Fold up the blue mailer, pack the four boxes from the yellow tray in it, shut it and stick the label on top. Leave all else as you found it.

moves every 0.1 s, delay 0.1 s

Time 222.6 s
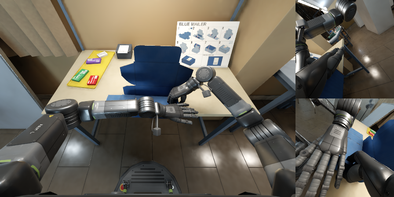C553 R538631334503599484400504505006t515539623i521559625m504560624r487560621l473559609e602597280 L537636313530595507406531486030t555396574i527357597m504347602r483358602l460376583e423591298 E500549

L495513498r499496494
L499513498r499496494l500502503
L504513497r500497494
L504513497r500497494l500503504
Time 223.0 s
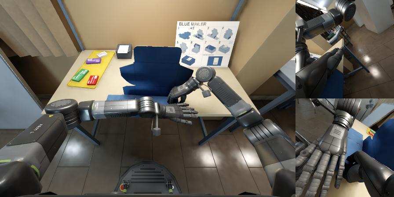C553 R538630334503599484400504505006t515539623i521559625m504560624r487560621l473559609e602597280 L538636314530595508406530487030t555396574i527357597m504347602r482357600l460375583e424591298 E500549

Rt502508498l500498499 Lr500497494l500504505
Lr500500497
Lr500501500l501503504
Rt502509497m500498499l499500500 Lr500500499
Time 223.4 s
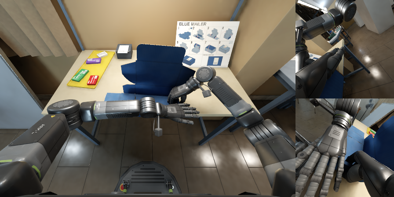C553 R538630334503599484400504505006t515538624i521559625m504559624r487560621l473558609e602596280 L539636314530595508406531487030t555396574i527357597m504347602r482356598l459377585e425592298 E500549

Lr500499499
Ll501503503
R500501499 L497509497
L497501497
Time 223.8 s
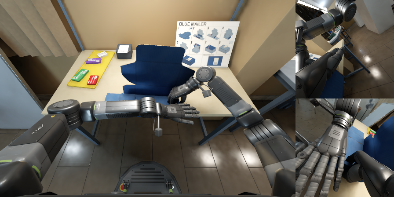C553 R538630334503599484400504505006t515538624i521558625m504559623r487560621l472559609e602596280 L539636314530595508406531486030t555396574i527357597m504347602r482355597l460378586e425592298 E500549

L498497498
R501501499500498500500l501499500 L501498498497498501500l500501501
R501501498500496500500 L503499498498496500500
R501501498500496500500 L503499498498495500500
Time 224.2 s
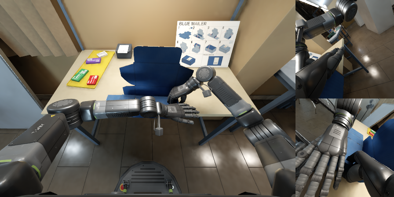C553 R538630333503599484400504503006t516539624i521559625m504560623r487560621l473559609e602596280 L539635313529596506406529484030t555396574i527357597m504347602r482355597l461379588e425591298 E500549

R501501498500496500500 L503499499499496500500
R501501498500496499500 L503499499499496500500l500499499
R501501498500496499500 L503499499500497500500
L501500499500498500500
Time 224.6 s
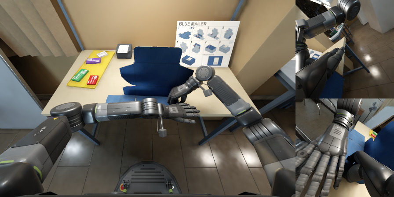C553 R538630333504599484400504498006t516539623i521560625m504560623r487560621l473558609e601596281 L541635312529596506407529478030t555396574i527357597m504347602r482355597l461379587e426594296 E500549

Ll500499498
R500501499 Ll500498498
Ll500499499
Rt500506499i500495499 L498497499l499499499
Rt500502500i500498500m500499500 L494483495
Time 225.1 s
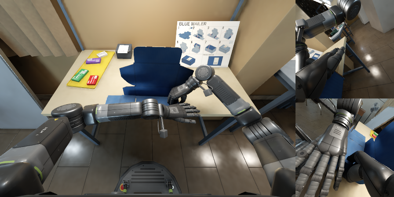C553 R538630333504599484400504497006t516539623i521560625m504560623r487560621l473558609e601596281 L541635312528596507407529477030t555396574i527357597m504347602r482355597l460377585e427595296 E500549

Rt500499500i500501500m500501500r500501500l500501500 L487467491
Rt500499500m500502500r500502500l500502500 L472460492500501500500
Rt500498500i500502500m500502500r500503500l500503500 L457464496l501500501
Rt500497500i500502500m500503500r500503500l500503500 L446469501500502500500e448467495
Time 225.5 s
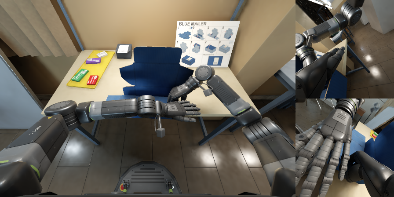C553 R538631333504599484400504496008t516538624i521561626m504561624r487561621l473559609e600596281 L535625310528596507407529477030t555396574i527357597m504347602r482355597l460377584e421591296 E500549

R499496499t500493500i500505500m500505501r500505500l500507500 L440472504500502500500
R500478498504502501500t499492500i500505499l500508500 L437474507499501501500
R499458498508505502500t499493500i500503500m500502501r500503501l499506500 L438476509498499503500
R495448499510506502500l499503500 L438479513498495506500
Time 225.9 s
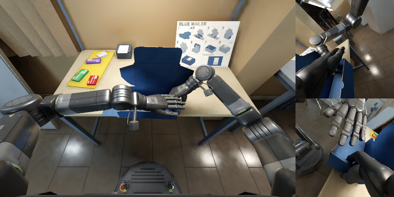C553 R539628333504599486400504497018t516532624i521566625m504565624r487566621l473566609e602595281 L513614311528596506407529479030t555396574i527357597m504347602r482355597l461377585e400578292 E500549

R487453501509505502500t500495500i500501500m500502500r500502501l499503500 L438483518497491509500
R472470505506504502500t500491501i500507500m500508501r500508500l500508500 L439488523495486511500
R458488509503503501500t500486501i500513500m500514501r500511500l500513500 L440490526494483513500
R453506510501503500500t500487500i500513500m500513500r500511500 L441491527494482514500
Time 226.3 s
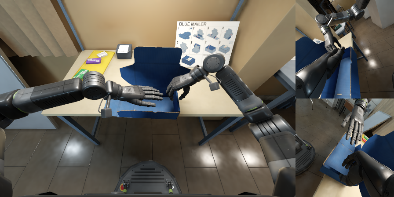C553 R534611335501600498400501505028t515525624i521568625m504568625r487569622l472571609e603591283 L488607318518598505407518467030t555396574i527357597m504347602r482355597l461377585e384567283 E500549

R459518509r500508500l500507500 L445492525495483514500e486479488
R476532505501501500500l500504500 L465494515497489509500
R491542502 L486496505
R501547501
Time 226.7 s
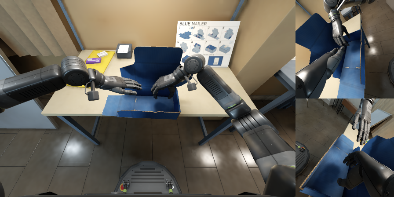C553 R518617338501600498400501507053t515513624i521581625m504581625r487581622l473583609e593595288 L468604327501600500415501447030t555396574i527357597m504347602r482355597l461377585e379559276 E500549

R502544500
R501534500
R500521499
R501511499
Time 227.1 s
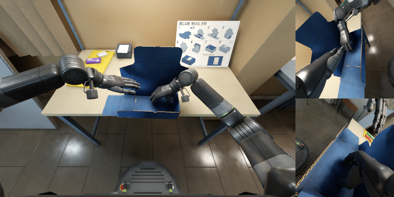C553 R517634339500600499400500507053t515512624i522580625m504580625r487581622l473584609e591601284 L467604327500600500415500447030t555396574i527357597m504347602r482355597l461377585e378559277 E500549

hold
Ri499502501m500502501
Ri499503501
R502511499t500501501
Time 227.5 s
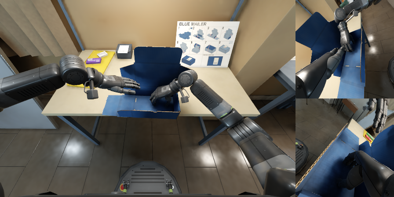C553 R517634339500600500400500508053t515512624i522579625m504580625r487581622l473584609e591601284 L467604328500600500415500447030t555396574i527357597m504347602r482355597l461377585e379559277 E500549

hold
Ri499504500m499503501
L501500502
Ri499505500 L502500503
